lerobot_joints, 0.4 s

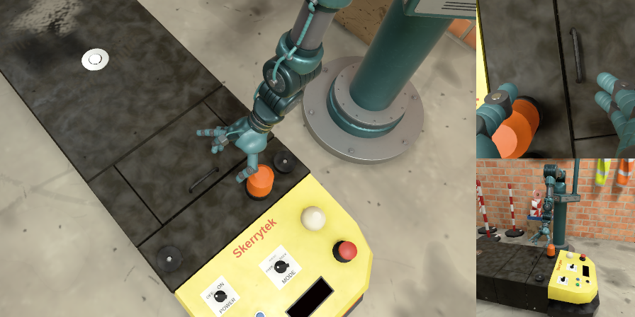R joints -45 83 92 4 -26 97, 503 450 443, 42 32 -85, 62 -78 1, 81, tips 0 -49 145, 35 102 129, 12 50 147, -12 50 147, -35 100 132. Camera 481 829 1350, 0 -40 -92, -100 -6 3
{"j1.pos": -45.0, "j2.pos": 82.5, "j3.pos": 91.9, "j4.pos": 4.5, "j5.pos": -25.8, "j6.pos": 97.0, "grip.pos": 64, "thumb_x.pos": 0.0, "thumb_y.pos": -49.3, "thumb_z.pos": 144.6, "index_x.pos": 34.5, "index_y.pos": 102.2, "index_z.pos": 129.3, "middle_x.pos": 11.5, "middle_y.pos": 49.6, "middle_z.pos": 147.0, "ring_x.pos": -11.5, "ring_y.pos": 50.4, "ring_z.pos": 146.5, "little_x.pos": -34.5, "little_y.pos": 99.8, "little_z.pos": 131.6}

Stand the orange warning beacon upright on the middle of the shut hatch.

{"j1.pos": -48.4, "j2.pos": 78.8, "j3.pos": 106.4, "j4.pos": 0.7, "j5.pos": -37.6, "j6.pos": 90.9, "grip.pos": 79, "thumb_x.pos": 0.0, "thumb_y.pos": -60.6, "thumb_z.pos": 144.6, "index_x.pos": 34.5, "index_y.pos": 101.4, "index_z.pos": 130.0, "middle_x.pos": 11.5, "middle_y.pos": 56.8, "middle_z.pos": 146.9, "ring_x.pos": -11.5, "ring_y.pos": 58.0, "ring_z.pos": 146.5, "little_x.pos": -34.5, "little_y.pos": 103.1, "little_z.pos": 128.2}
